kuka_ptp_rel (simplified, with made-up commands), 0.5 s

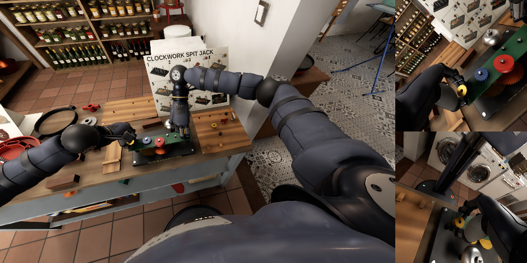R joints 77 22 -85 78 114 -98 -105, 461 -68 922, 0 0 -100, -96 29 0, 22, tips 15 29 124, 24 65 125, 6 65 124, -10 41 62, -21 39 56. L joints 53 54 -66 128 40 -74 54, 472 160 921, 0 0 -100, -96 28 0, 22, tips 16 -28 124, 23 -65 125, 6 -66 125, -10 -40 63, -21 -39 57. Torso joints 702. Base. Camera 120 -20 1403, 55 -16 -82, -28 -96 0

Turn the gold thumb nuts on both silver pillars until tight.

R: PTP_REL {A1 -2.01, A2 15.66, A3 0.52, A4 17.92, A5 -4.51, A6 30.95, A7 43.89}
R: GRIP(6.0)
R: SET_thumb({thumb_x 0.5, thumb_y 6.7, thumb_z -4.0})
R: SET_index({index_x 0.0, index_y -3.8, index_z -1.0})
R: SET_middle({middle_x -0.6, middle_y -3.5, middle_z -2.0})
R: SET_ring({ring_x 0.2, ring_y 0.8, ring_z -3.7})
R: SET_little({little_x -0.6, little_y 0.1, little_z -1.3})
L: PTP_REL {A1 5.51, A2 4.14, A3 -2.53, A4 -12.38, A5 38.45, A6 18.39, A7 -62.83}
L: GRIP(5.1)
L: SET_thumb({thumb_x 0.1, thumb_y -7.8, thumb_z -3.4})
L: SET_index({index_x -0.4, index_y 4.3, index_z -1.4})
L: SET_middle({middle_x -1.0, middle_y 5.2, middle_z -1.8})
L: SET_ring({ring_x 0.2, ring_y 0.2, ring_z -4.6})
L: SET_little({little_x 0.0, little_y -0.1, little_z -3.6})
